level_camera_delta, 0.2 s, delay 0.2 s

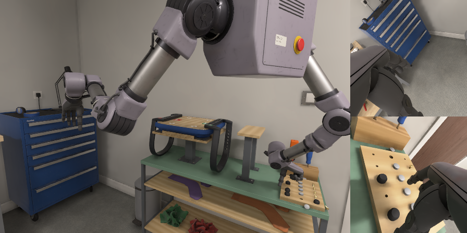R 605 495 919, 7 100 3, 97 -7 22, 71, tips 15 -12 123, 26 105 124, 5 43 74, -11 40 66, -27 38 59. L -438 197 851, 0 100 0, 55 0 -83, 96, tips 15 12 123, 26 -105 124, 5 -106 125, -16 -106 122, -40 -102 103. Base. Camera 1263, 0 17 99, 100 -2 0

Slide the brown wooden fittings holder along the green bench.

R500500500500500500499t500500500i500500500m500500500r500500500l500500500 L500500500 B485482478
